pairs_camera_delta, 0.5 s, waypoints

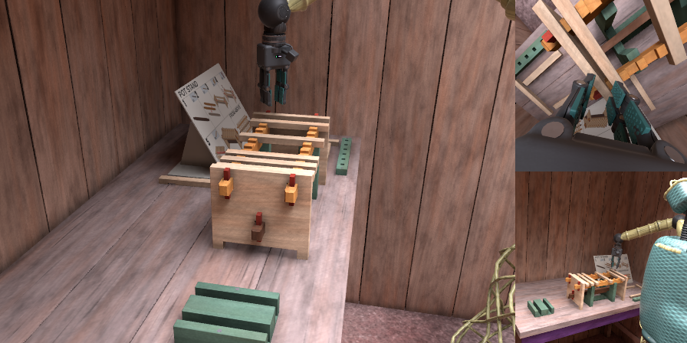R 43 -210 1395, 0 92 40, -91 17 -39, 31. Base. Camera 621, 0 -92 -40

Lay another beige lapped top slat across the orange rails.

position x=+13 y=-21 z=+140 rotation rx=+0.3 ry=+23.4 rz=+10.1 | base forward=+0 left=+0 turn_left=+0.0
